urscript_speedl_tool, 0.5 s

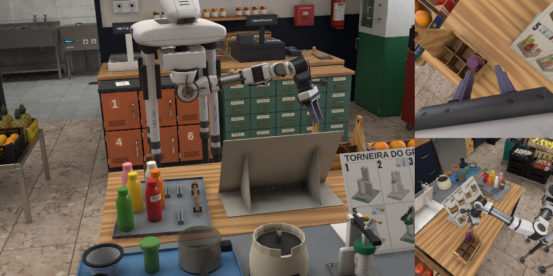R 422 550 1795, 33 92 -19, -50 0 -87, 44. Base. Camera 776, -1 33 95, 100 4 0

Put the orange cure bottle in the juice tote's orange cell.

speedl(in_tool([-0.143, 0.188, -0.049, -0.18, 0.23, 0.40]), a=5)
rq_move(146)
set_base([0.000, 0.000, 0.000])
